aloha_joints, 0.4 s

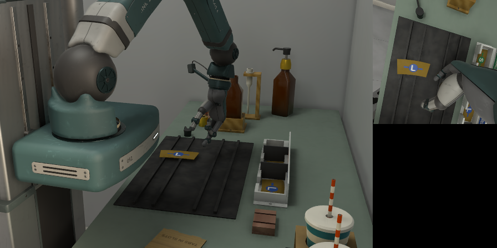R joints -72 43 99 53 10, 172 407 86, -34 -70 -63, 32 54 -78, 41, tips 15 9 125, 15 85 125, 7 43 74. Torso joints 647. Base. Camera 474 -734 526, -27 91 -33, 96 29 0
[-1.254, 0.746, 1.721, 0.921, 0.168, 0.42, 0.015, 0.009, 0.125, 0.015, 0.085, 0.125, 0.007, 0.043, 0.074, 0.647, 0.000, 0.000, 0.000]

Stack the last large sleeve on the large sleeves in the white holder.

[-1.334, 0.783, 1.685, 1.041, 1.029, 0.42, 0.015, 0.008, 0.125, 0.015, 0.085, 0.125, 0.007, 0.043, 0.074, 0.647, 0.000, 0.000, 0.000]
